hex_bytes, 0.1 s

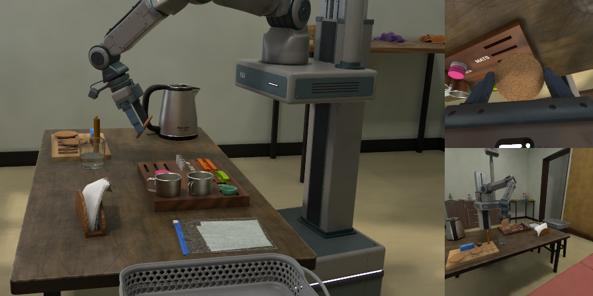R -217 368 1620, 48 87 -4, 8 0 100, 79. Base. Camera 512, 1 26 97, 100 -4 0

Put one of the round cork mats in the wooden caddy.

7B578992E74B70F719588800800800
